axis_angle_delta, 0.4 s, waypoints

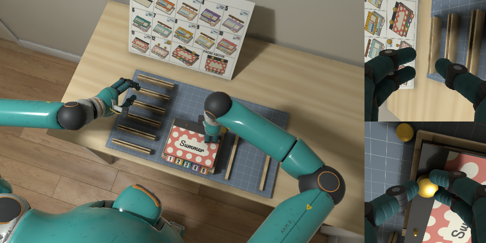R 445 -123 903, 1 0 -100, -97 -25 0, 13, tips 0 -15 144, 12 12 145, -12 17 147. L 467 146 975, 69 -33 -64, -69 -2 -73, 20, tips 0 19 146, 12 -18 147, -12 -18 147. Base. Camera 165 -121 1839, 29 10 -95, 31 -95 0

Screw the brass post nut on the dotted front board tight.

right position: -0.2 0.2 -0.3; rotation: 0.04 0.00 -1.00 11.0; gripper: 0.0; thumb: 0.0 2.4 -1.2; index: 0.0 -1.5 -0.7; middle: 0.0 -2.3 -1.0
left position: 0.0 0.0 0.0; rotation: -0.87 -0.49 -0.03 0.1; thumb: 0.0 0.1 0.0; index: 0.0 0.0 0.0; middle: 0.0 0.0 0.0
base: 0.0 0.0 0.0
